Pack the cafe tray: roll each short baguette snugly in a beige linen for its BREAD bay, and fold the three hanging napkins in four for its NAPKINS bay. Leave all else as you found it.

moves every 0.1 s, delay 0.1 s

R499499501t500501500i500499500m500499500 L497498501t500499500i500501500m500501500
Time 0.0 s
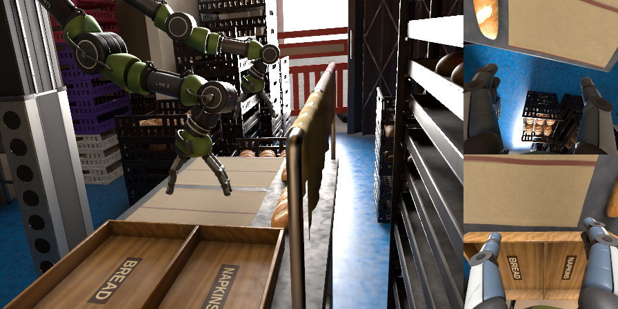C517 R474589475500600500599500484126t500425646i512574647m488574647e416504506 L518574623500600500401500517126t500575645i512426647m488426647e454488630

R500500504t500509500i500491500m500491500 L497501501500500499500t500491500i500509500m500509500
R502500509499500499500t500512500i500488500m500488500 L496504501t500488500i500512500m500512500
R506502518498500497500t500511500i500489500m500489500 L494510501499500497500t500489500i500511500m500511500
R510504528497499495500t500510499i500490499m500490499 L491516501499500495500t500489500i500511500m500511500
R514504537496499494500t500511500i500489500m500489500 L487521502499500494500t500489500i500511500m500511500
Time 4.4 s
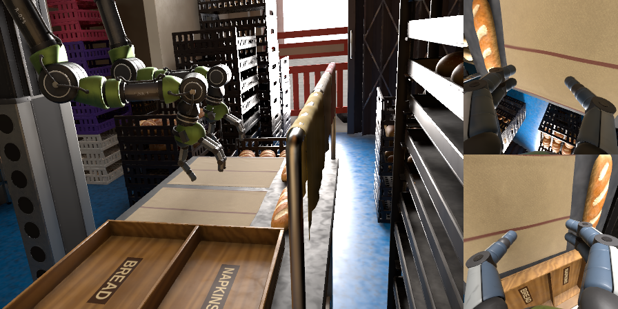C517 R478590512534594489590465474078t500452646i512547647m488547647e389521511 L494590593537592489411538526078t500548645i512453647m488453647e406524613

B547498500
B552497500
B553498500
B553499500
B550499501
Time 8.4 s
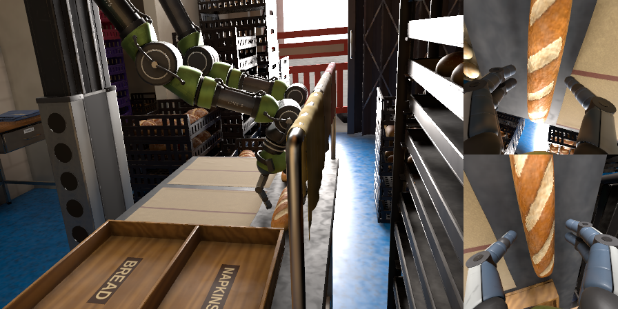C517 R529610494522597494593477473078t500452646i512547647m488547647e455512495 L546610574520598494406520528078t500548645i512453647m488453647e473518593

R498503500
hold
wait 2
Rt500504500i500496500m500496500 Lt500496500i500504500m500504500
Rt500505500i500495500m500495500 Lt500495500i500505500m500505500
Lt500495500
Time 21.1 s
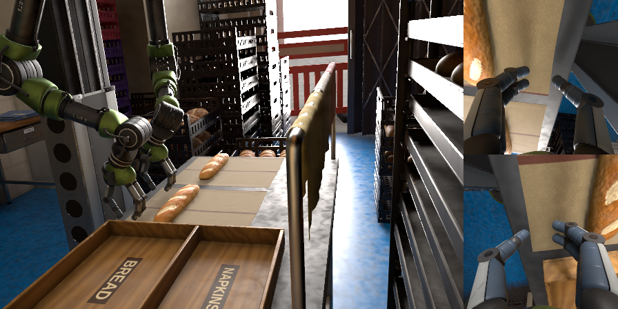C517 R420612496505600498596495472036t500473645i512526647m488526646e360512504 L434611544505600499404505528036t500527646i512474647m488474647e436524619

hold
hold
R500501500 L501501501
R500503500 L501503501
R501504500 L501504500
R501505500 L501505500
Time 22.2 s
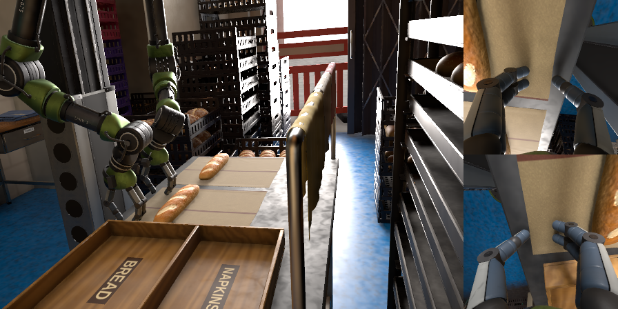C517 R420614496504600499596496472036t500473645i512526647m488526646e362513504 L434614544504600499404504528036t500527645i512474647m488474647e436524618

R501502499t500499501
Rt500499501
Lt500501501
Rt500499501
Rt500504500i500494499m500495500 Lt500496501i500506500m500506500
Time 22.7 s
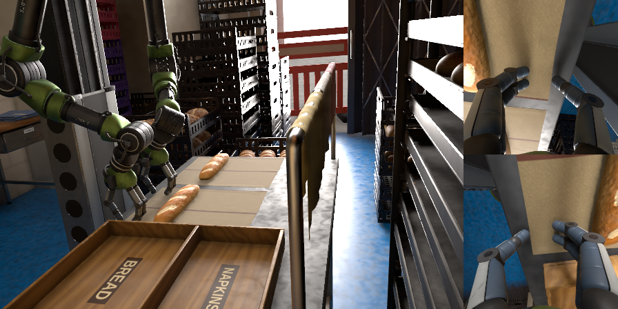C517 R420614496504600499596496472036t500473645i512526647m488526646e362513504 L434614544504600499404504528035t500526645i512474647m488474647e436524617

R502502499 L502502499t500496500
Rt500504500i500494499 L503502499t500495500i500506500m500506500
R504502499t500504500i500495500m500495500 L504503499500500499500t500494500i500506500m500506500
R504502499t500504500i500496500m500495500 L504502499i500506500m500506500
R504502499t500504500i500496500 L504502499t500495500i500506500m500506500
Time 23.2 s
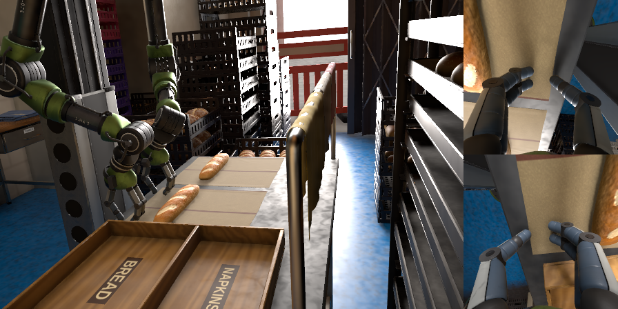C517 R421614495504600499596496472026t500476645i512519646m488520646e363514504 L435614543504600499404504528024t500522645i512482647m488482647e436524617

R504502499t500504500i500496500m500495500 L504502499t500495500i500506500m500506500
R504502499i500496500m500495500 L504502499t500495500i500506500m500506500
R504502499t500504500i500496500 L504502499t500495500i500506499m500506499
Rt500503501i500496500m500495500 Lt500495500i500506499m500506499
R503501499t500503501i500496500m500495500 L503502499t500495500i500506499m500506499
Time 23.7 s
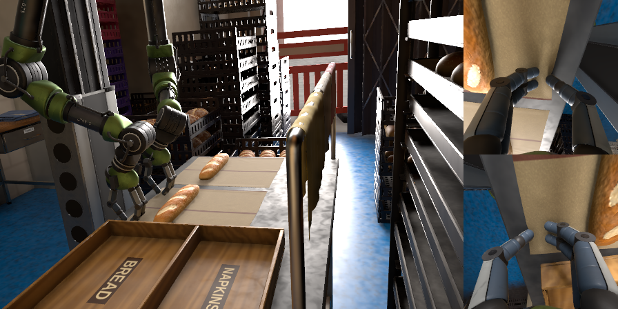C517 R422614495504600499596496472017t500480645i512514646m488514646e363514504 L436614543504600499404504528010t500517645i512489647m488489647e435524617

R504501499t500503500i500496500m500495500 L503501499t500496500i500505500m500505500
Rt500505500i500496500m500495500 L504501499t500496500i500504500m500504500
R504502499t500505500i500496500m500495500 L504501499t500496500i500504500m500504500
Ri500495500m500495500 Lt500496500i500505500m500505500
R504501499t500504500i500495500m500495500 L503501500t500496500
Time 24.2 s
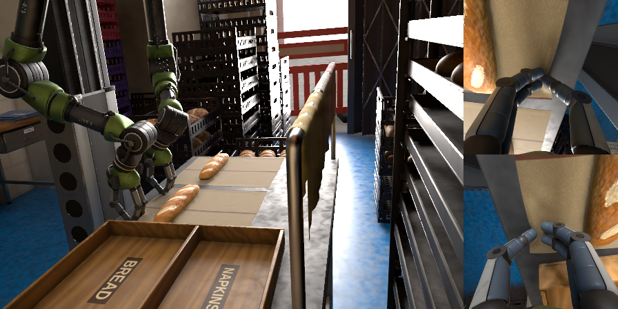C517 R423614495504600499596496472006t500485645i512509646m488507647e364515504 L437614543504600499404504528000t500510645i512496646m488496647e435524616

Rt500504500i500495500m500495500 L502501500t500496500
Rt500504500i500495500m500496500 Lt500495500
Rt500504500i500495500 Lt500494500
Rt500504500 Lt500494499
Rt500505500
Rt500505500 Lt500491496i500507497m500508497
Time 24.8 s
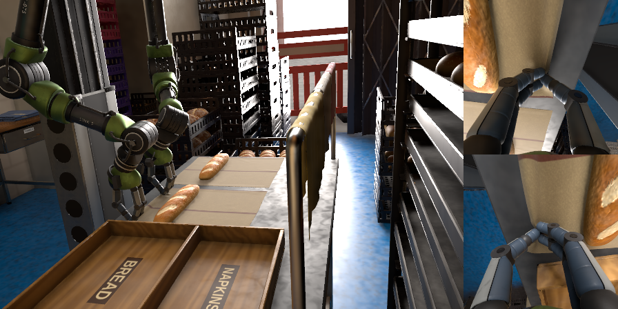C517 R424614495504600498596496472000t500490646i512502647m488502647e365515504 L438613543504600499404504528000t500508647i512498647m488497648e435524616

Rt500506499 Lt500486493i500511495m500512494
Rt500507499 Lt500482490i500515492m500515492
Rt500504498i500496498m500496498 Lm500515492
Rt500510495i500491496m500491496
Rt500516491i500486493m500487493 Li500513493
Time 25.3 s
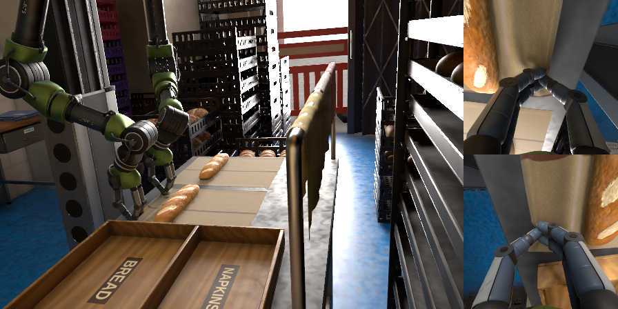C517 R423614495504600499596496472000t500493647i512503648m488502647e365515504 L438614542504600499404504528000t500505645i512499647m488500646e435524616

Rt500518491i500485493m500486493
hold
Rt500516492i500486493
hold
R500500500 L501499501
R501498500 L501497500
R501495499500500499500 L501494500500500499500
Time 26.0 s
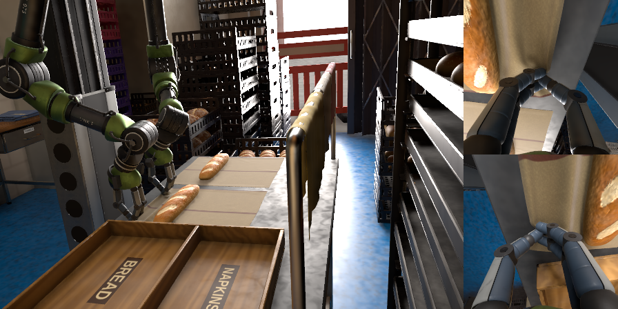C517 R424614494504600499596496472000t500496645i512500647m488500646e365515504 L438614542504600499404504528000t500504645i512500646m488500646e435524616

R501491499500500498500 L501491500
R501490500 L501490500
R501489500499500498500 L502490500500500499500
R501490500 L502490499
R501490500499500498500 L502490500500500499500
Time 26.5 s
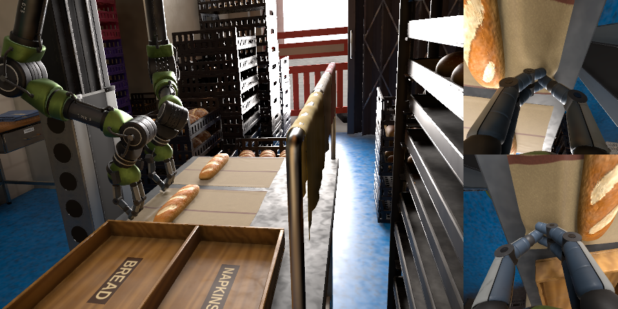C517 R424610494506600498596493472000t500496645i512500647m488500646e363514505 L439610542505600499404506528000t500504644i512500646m488500646e435524617

R502492500 L501492500499500499500
R501493500t500499501i500504500m500504500 L501494500
L500496500500500499500t500501501i500496500m500496500
R500498500t500499500m500504500 L500498500t500502501m500495501
Rt500501500m500501500 Lm500496500
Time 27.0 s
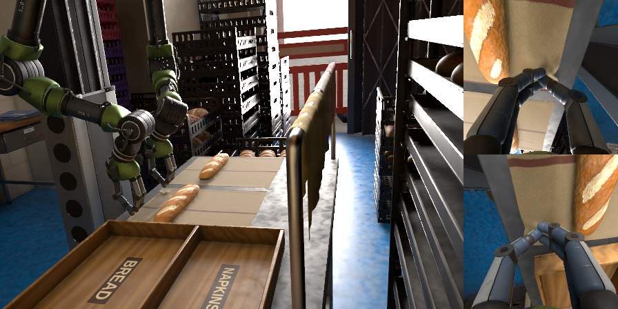C517 R425607494508600498596492472000t500495646i512504647m488503647e361513505 L439607542507600498404507528000t500505645i512498646m488498647e435524618

Rt500501499i500499499m500499499 Lt500499500m500499500
Rt500502499i500498499 Lt500498499i500501500m500501499
Lt500498499m500502499
Rm500498499
hold
hold
hold
hold
Li500502499
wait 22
Rm500499500
R499501501t500493501i500507501m500507501 L499501501t500507501i500493501m500493501
Rt500478502i500517501m500522502 L499501501500500501500t500522502i500483501m500482501
R498502501500500501500t500468501i500531500m500528501 L498502501t500529501i500469501m500469501
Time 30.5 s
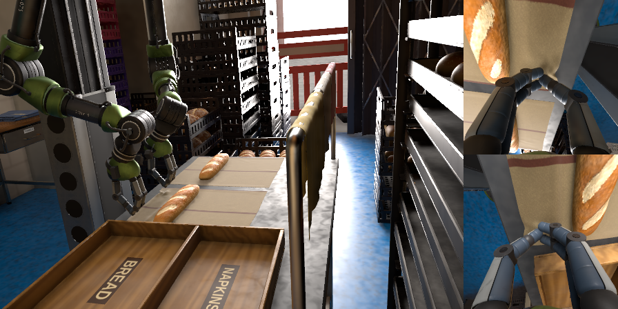C517 R425607494508600498596492472000t500492645i512506647m488507647e361513505 L439607542507600498404507528000t500508645i512494647m488494647e435524618

R498502501t500473500i500525500m500524500 L498502500t500527500i500475500m500475500
R498503501501499502500t500484499i500520499m500518499 L498503500500500501500i500480499m500481499
R498503501 L498503501500500502500t500508499
R499503501501500502500 L498504501
R499503501 L498504501
